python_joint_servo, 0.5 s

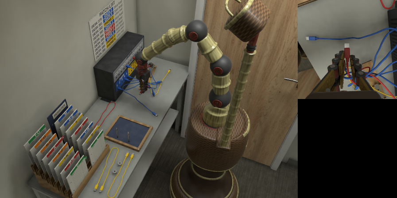R joints 13 8 23 105 -8 43 -69, 524 -136 939, 0 -10 -100, 89 -46 5, 13. Torso joints 167. Camera 165 1292 2308, 16 -69 -71, -98 -22 0
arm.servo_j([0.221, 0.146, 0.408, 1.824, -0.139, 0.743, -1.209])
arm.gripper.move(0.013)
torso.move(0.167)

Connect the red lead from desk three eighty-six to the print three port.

arm.servo_j([0.482, 0.139, 0.406, 1.817, -0.074, 0.773, -1.033])
arm.gripper.move(0.000)
